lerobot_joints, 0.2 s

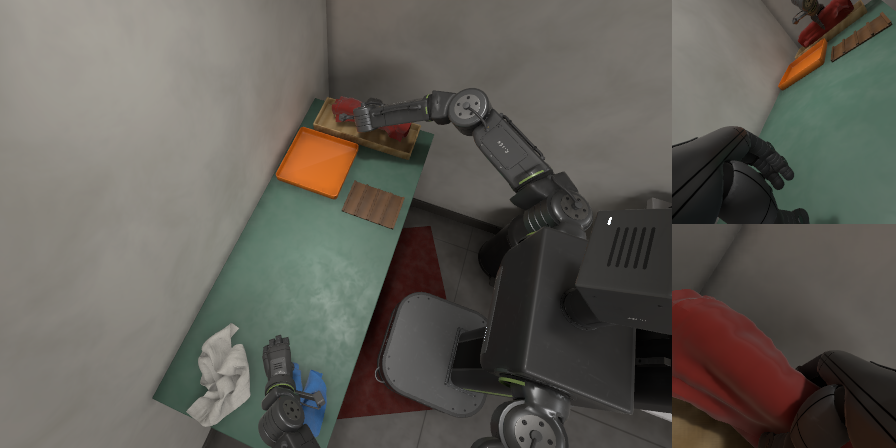R joints 95 46 -132 59 60 -73 115, 567 -572 860, 1 -24 -97, 5 -97 24, 25, tips 13 19 104, 18 58 105, 4 57 105, -10 55 102, -23 60 92. L joints 75 68 -91 100 114 -34 -42, 514 231 887, 12 -16 -98, -56 80 -20, 27, tips 13 -19 104, 18 -59 105, 4 -59 105, -10 -59 102, -23 -61 92. Torso joints 677. Base. Camera 383 213 1783, 15 -36 -92, -93 -36 -1
{"right_j1.pos": 95.3, "right_j2.pos": 46.4, "right_j3.pos": -132.4, "right_j4.pos": 59.4, "right_j5.pos": 60.4, "right_j6.pos": -73.5, "right_j7.pos": 114.9, "right_grip.pos": 31, "right_thumb_x.pos": 13.0, "right_thumb_y.pos": 19.5, "right_thumb_z.pos": 104.4, "right_index_x.pos": 18.1, "right_index_y.pos": 57.9, "right_index_z.pos": 105.1, "right_middle_x.pos": 3.6, "right_middle_y.pos": 56.8, "right_middle_z.pos": 104.9, "right_ring_x.pos": -10.3, "right_ring_y.pos": 55.5, "right_ring_z.pos": 102.2, "right_little_x.pos": -23.2, "right_little_y.pos": 60.3, "right_little_z.pos": 91.6, "left_j1.pos": 75.2, "left_j2.pos": 68.2, "left_j3.pos": -91.3, "left_j4.pos": 99.6, "left_j5.pos": 113.9, "left_j6.pos": -33.9, "left_j7.pos": -42.3, "left_grip.pos": 34, "left_thumb_x.pos": 12.7, "left_thumb_y.pos": -19.3, "left_thumb_z.pos": 104.1, "left_index_x.pos": 17.7, "left_index_y.pos": -59.2, "left_index_z.pos": 105.2, "left_middle_x.pos": 3.5, "left_middle_y.pos": -58.8, "left_middle_z.pos": 105.0, "left_ring_x.pos": -10.3, "left_ring_y.pos": -58.9, "left_ring_z.pos": 102.4, "left_little_x.pos": -23.3, "left_little_y.pos": -61.0, "left_little_z.pos": 92.2, "t1.pos": 677.0, "forward.pos": 0.0, "left.pos": 0.0, "turn_left.pos": 0.0}

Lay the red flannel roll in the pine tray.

{"right_j1.pos": 94.4, "right_j2.pos": 46.1, "right_j3.pos": -132.2, "right_j4.pos": 58.7, "right_j5.pos": 60.3, "right_j6.pos": -72.9, "right_j7.pos": 115.2, "right_grip.pos": 13, "right_thumb_x.pos": 13.1, "right_thumb_y.pos": 31.5, "right_thumb_z.pos": 102.2, "right_index_x.pos": 17.8, "right_index_y.pos": 49.4, "right_index_z.pos": 103.3, "right_middle_x.pos": 3.6, "right_middle_y.pos": 55.5, "right_middle_z.pos": 104.6, "right_ring_x.pos": -10.2, "right_ring_y.pos": 54.2, "right_ring_z.pos": 101.9, "right_little_x.pos": -23.4, "right_little_y.pos": 59.3, "right_little_z.pos": 91.6, "left_j1.pos": 75.2, "left_j2.pos": 68.2, "left_j3.pos": -91.3, "left_j4.pos": 99.6, "left_j5.pos": 114.0, "left_j6.pos": -34.0, "left_j7.pos": -42.3, "left_grip.pos": 33, "left_thumb_x.pos": 12.8, "left_thumb_y.pos": -18.7, "left_thumb_z.pos": 104.1, "left_index_x.pos": 17.5, "left_index_y.pos": -59.3, "left_index_z.pos": 105.2, "left_middle_x.pos": 3.4, "left_middle_y.pos": -59.5, "left_middle_z.pos": 105.0, "left_ring_x.pos": -10.3, "left_ring_y.pos": -58.9, "left_ring_z.pos": 102.4, "left_little_x.pos": -23.3, "left_little_y.pos": -61.0, "left_little_z.pos": 92.2, "t1.pos": 677.0, "forward.pos": 0.1, "left.pos": -0.1, "turn_left.pos": 0.0}
